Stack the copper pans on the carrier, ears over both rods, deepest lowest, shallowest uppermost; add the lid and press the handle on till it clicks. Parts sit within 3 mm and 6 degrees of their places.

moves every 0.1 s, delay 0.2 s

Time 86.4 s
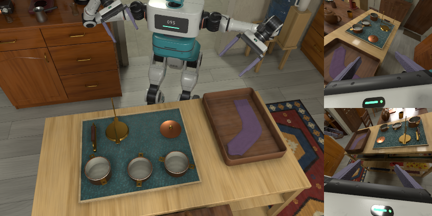C550 R452708549548562438413542474128e386726620 L581712491431564467438471573128e651715569

hold
R500498500 L500498500
R500492500e500492500 L500493500e500492500
R500485500e500484501 L500485500e500484501
R500479500e500479499 L500479500e500480499
R500475500e500477495 L500474500e498481495
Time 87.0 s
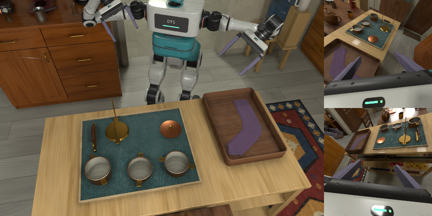C550 R452705549548562438413542474128e386725620 L581709491431564467438471573128e651714569

R500476500e500478496 L500476500e498481496
R500481500e500482500 L500481500e500482500
R500483500e500483501 L500483500e500482501
R500482500e500482501 L500482500e500481500
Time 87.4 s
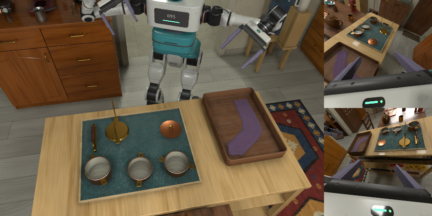C550 R452695549548562438413542475128e386715619 L581699491431564467438471573128e650705567

R500482500e500481501 L500481500e500481501
R500481500e500481500 L500481500e500481500
R500481500e500481500 L500482500e500481501
R500482500e500482500 L500482500e500481501
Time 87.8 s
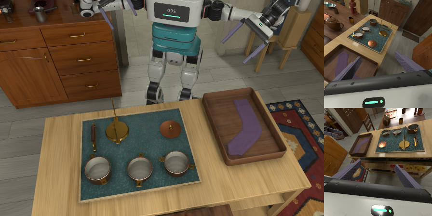C550 R452687549548562438413542474128e386707619 L581691491431564467438471573128e650697567

R500484500e500483501 L500483500e501482502
R500488500e500486505 L500488500e502482505
Re500493505 Le502488505
hold
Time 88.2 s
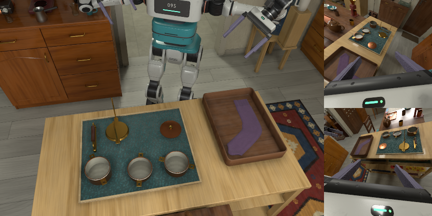C550 R452679549548562438413542474128e386699619 L581683491431564467438471573128e650689568

hold
hold
hold
B500500499
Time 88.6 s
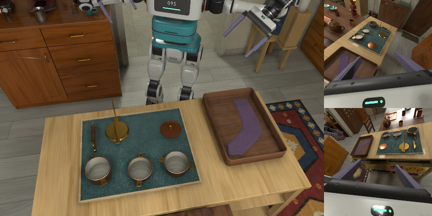C550 R452679549548562438413542474128e386698620 L581683491431564467438471573128e651686569

B500500491
L500500500 B500500477
L499500500 B500500462
R499500501 B500500450
L498500500 B500500440
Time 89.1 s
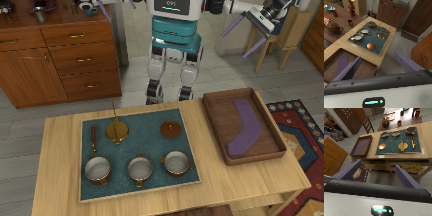C550 R450679551546562437412542477128e386697624 L577683490430564469440471575128e649686565

B500500433
B500500429
B500500429
B500500433
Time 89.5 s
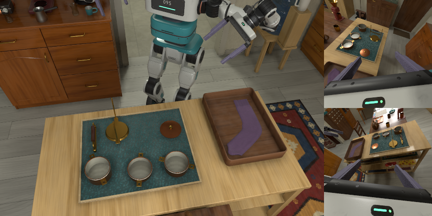C550 R439679563536562430410542491128e388697649 L556683483426564480452471583128e636686544

B500500440
B500500450
B500500463
L501500499 B500500477
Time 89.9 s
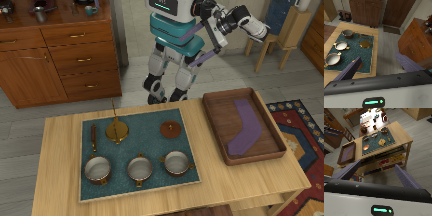C550 R427679585519562424410542512128e395697677 L522683480423564498473471592128e617686522

hold
R501500499 L502500499 B506500500
B517500501
B528500500
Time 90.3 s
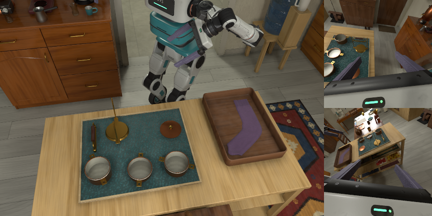C550 R424679593513562423411542519128e400697687 L510683480423564504480471594128e608686515

B538500500
R499500499 B546500500
B553500499
B559500499
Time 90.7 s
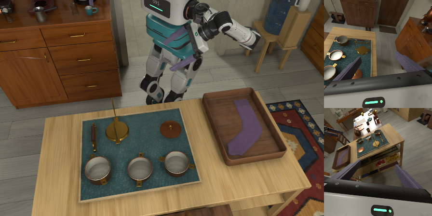C550 R417679584513562423411542519128e392697678 L504683472423564503480471593128e601686508

B563500499
B565500500
B565500500
B564500500
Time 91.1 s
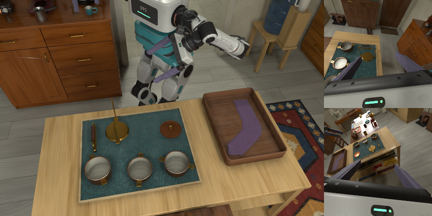C550 R399679566513562423411542519128e374697660 L486683454423564503480471594128e583686489

B561500499
B555500499
B548500500
B541500500
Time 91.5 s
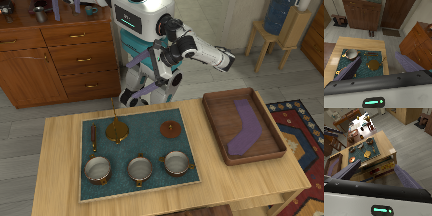C550 R382679548513562423411542519128e355697639 L468683435423564504480471594128e564686468

B532500500
B521500500
B510500500
B502500503
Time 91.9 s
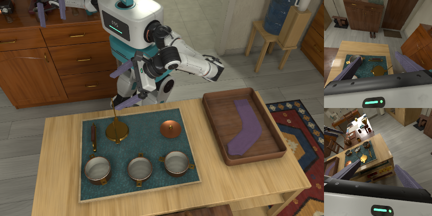C550 R366679532513562423411542519128e342697626 L452683419423564504480471594128e550686455

B499500512
B500500524
L501500500 B501500536
R500500498 B501500547
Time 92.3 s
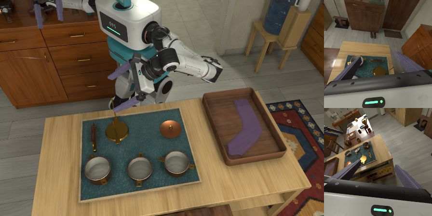C550 R365679530514562423411542518128e339697622 L452683418423564503480471593128e550686454

L501500500 B500500556
B500500564
L501500500 B500500570
B500500573
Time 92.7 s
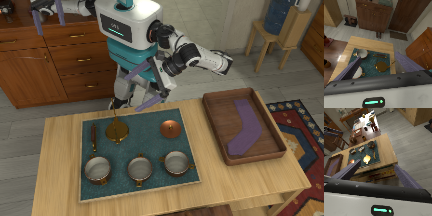C550 R371679515525562426409542505128e332697604 L473683418423564492466471589128e565686467

B500500575
B500500575
B500500573
B500500569
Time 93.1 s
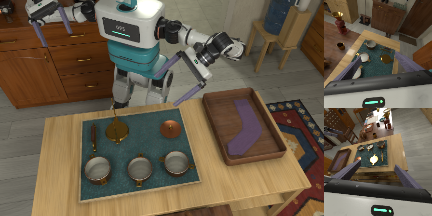C550 R384679496540562433411542485128e327697574 L506683423427564475447471580128e584686492

R500500500 B500500564
B500500556
B500500546
B500500535
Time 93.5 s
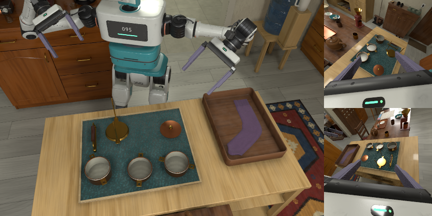C550 R400679480554562443416542466128e328697544 L535683435434564460431471567128e596686520

R499500501 L499500500 B500500524
B500500512
L498500499
R499500500
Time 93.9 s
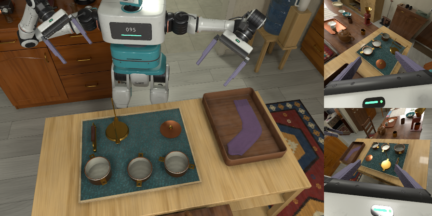C550 R410679474560562449420542457128e331697529 L548683444439564453425471559128e600686535

hold
R500500500
hold
hold
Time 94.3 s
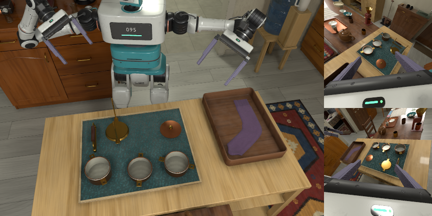C550 R410679473560562450420542457128e331697529 L549683445439564453424471558128e600686535

R502506490499501501500
R504513478498502502500
R506519467498502503500
R506523459497503504500
R507526455496504505500
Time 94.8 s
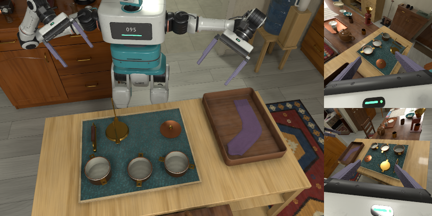C550 R411681469559562448419540457128e331699527 L549683445439564453424471558128e600686535

R508527455496504505500
R508526454496504505500
R507526454495505505500
R507526454495505505500
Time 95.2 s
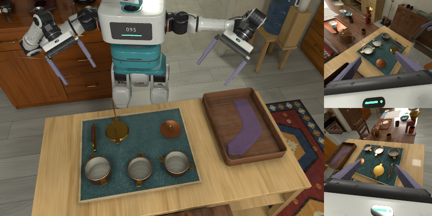C550 R415692450552564443415533459128e336703518 L549683445439564453424471558128e600686535

R507528455496504505500
R508530455496504505500
R508532457495505505500
R508534460495505505500
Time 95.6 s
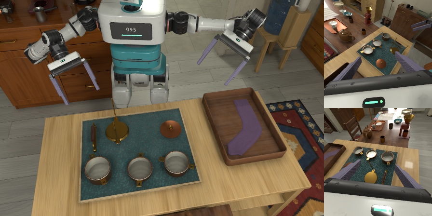C550 R418704430543564436410524463128e343709510 L549683445439564453424471558128e600686535

R508536463496504505500
R508539465496504505500
R508541467496504504500
R508542470495504504500
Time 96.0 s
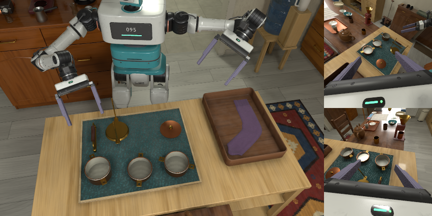C550 R422719412534563430407515467128e351715503 L549683445439564453424471558128e600686535

R508543471495504505500
R508541472496504505500
R507536474497504504500
R505527480497503503500
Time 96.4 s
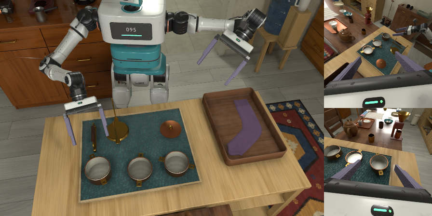C550 R425738398526561425404506472128e360723501 L549683445439564453424471558128e600686535

R502517486498502502500
R500508493
R500503498
hold
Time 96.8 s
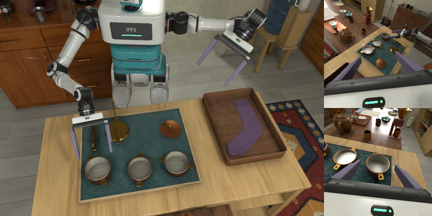C550 R428750389520559422403500476128e367727498 L549683445439564453424471558128e600686535

hold
R501507494
R503514488
R504517485
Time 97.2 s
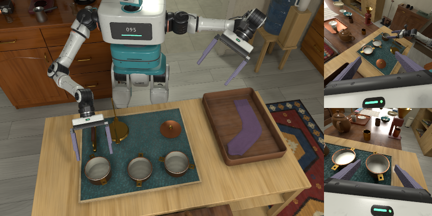C550 R428750389519559422403500476128e368728498 L549683445439564453424471558128e600686535

R504517484
R503516486
R503514488
R502511491
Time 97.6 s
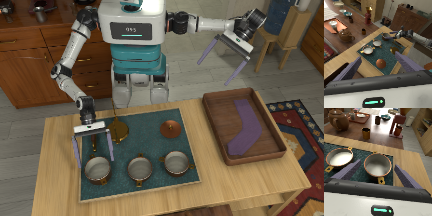C550 R429757383519559422403500476128e372729496 L549683445439564453424471558128e600686535

R501508493499500500460
R501505496499500500460
R501503498500500500460
hold
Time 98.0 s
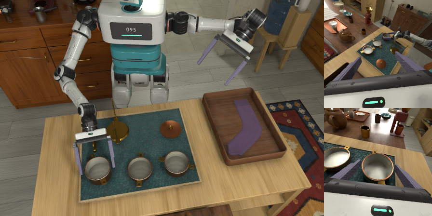C550 R430762378520559421403500476128e376729494 L549683445439564453424471558128e600686535

R500500500500500500460
R500500500500500500490
R500500500500500500490
R500500500500500500490
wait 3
R500490500
R499479498
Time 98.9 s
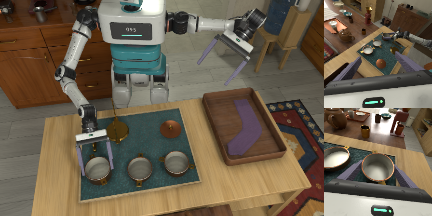C550 R430763378519559421403500476110e377729494 L549683445439564453424471558128e600686535

R498468493500501500500
R496465488500503500500
R495460482499504500500
R494456479499504500500
